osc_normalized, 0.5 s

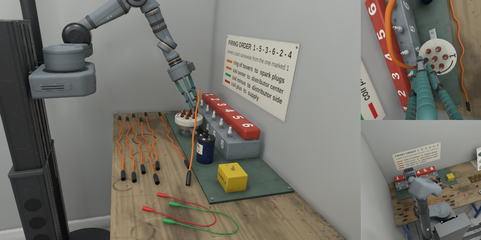R 590 40 158, 39 -32 -87, -88 -40 -25, 29. Base. Camera 174 -991 515, 29 88 -37, 95 -31 3

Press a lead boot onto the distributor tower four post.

[0.003, 0.000, 0.003, 0.000, 0.000, 0.000, 0.87, 0.000, 0.000, 0.000]
